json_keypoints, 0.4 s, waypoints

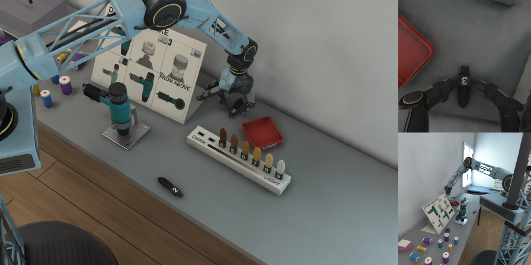R 819 236 31, -1 1 -100, -76 65 1, 33, tips 0 -29 176, 30 125 157, 0 27 178, -30 125 157. Base. Camera 342 -1031 1456, 17 63 -76, 97 -25 1
{"arm": {"points": [821.0, 235.2, 150.5, 839.5, 218.8, 30.2, 799.4, 253.1, 30.9], "thumb": [0.0, -28.9, 175.9], "index": [30.3, 124.8, 157.0], "middle": [0.0, 27.2, 178.3], "ring": [-30.3, 124.6, 157.1]}, "base": [0.0, 0.0, 0.000]}

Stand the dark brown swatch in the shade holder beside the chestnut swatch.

{"arm": {"points": [821.1, 234.9, 142.0, 835.9, 222.7, 21.7, 804.5, 249.5, 22.2], "thumb": [0.0, -25.3, 174.7], "index": [30.3, 122.4, 158.7], "middle": [0.0, 21.1, 176.7], "ring": [-30.3, 122.2, 158.5]}}
